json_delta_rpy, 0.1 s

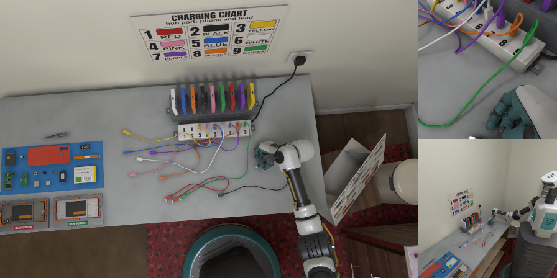R 486 -327 830, -36 47 -81, 92 5 -38, 4, tips 18 33 107, 18 61 108, 6 43 74, -10 40 66, -21 39 59. Base. Camera 465 -107 2091, 15 -7 -99, -44 -90 -1

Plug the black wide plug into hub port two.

{"arm": {"position": {"x": -0.2, "y": -0.1, "z": -0.8}}}
